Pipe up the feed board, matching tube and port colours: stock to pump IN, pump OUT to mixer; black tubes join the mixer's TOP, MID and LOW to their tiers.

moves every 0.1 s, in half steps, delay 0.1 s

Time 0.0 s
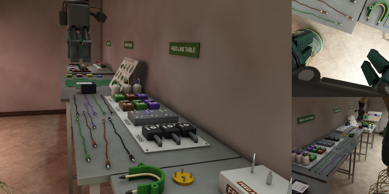C513 R453513423500600499535499406112e370393484

hold
B500500506
B500500521
R500500503 B500500539
R501498508 B500500551
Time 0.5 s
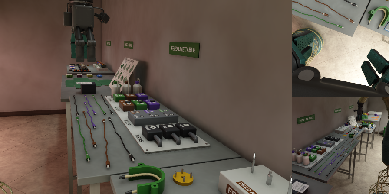C513 R457513433500600500541500409112e370393489

B500500554
B500500549
B500500536
R500500497 B500500517
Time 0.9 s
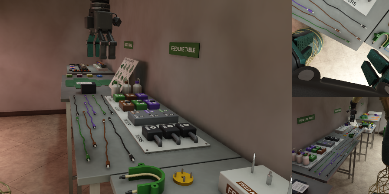C513 R463512460500600499554499416112e369393503

R499500494
hold
hold
R499500502
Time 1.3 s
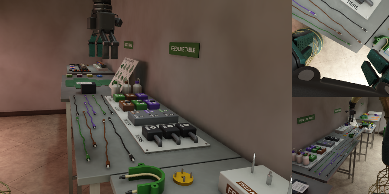C513 R464513460500600499554499416112e369393503

hold
hold
R496508509500494500460
R492518521500486500460
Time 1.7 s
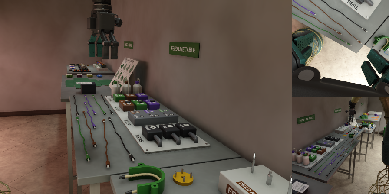C513 R463513461500600499556500417109e369393503

R487532535500476500460
R482542546500468500460
R478548551500464500460e496498499
R477548552501464498464e498498499
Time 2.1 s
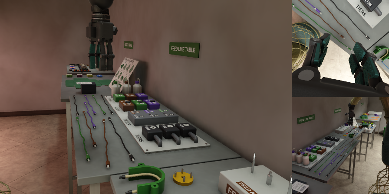C513 R460522470500600499573500431031e368393502

R476550554501462498500
R475548551500462500500
R476548550500464500500
R476548550502464501500
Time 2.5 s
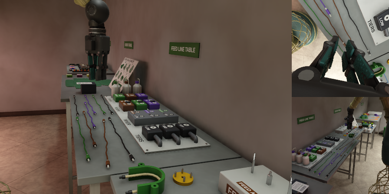C513 R455533482500600499589499455020e369392501

R476548550502464501500
R475550548501464498500e517506493
R475550548501462498500e520508497
R475548548500462500500
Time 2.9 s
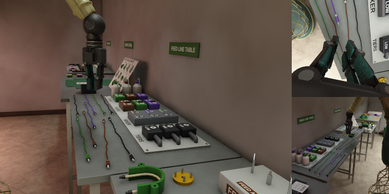C513 R450545492501600499598499482020e373394500

R476548547502464501500
R477548545502464501500
R476548544502464501500
R476550544501462498500
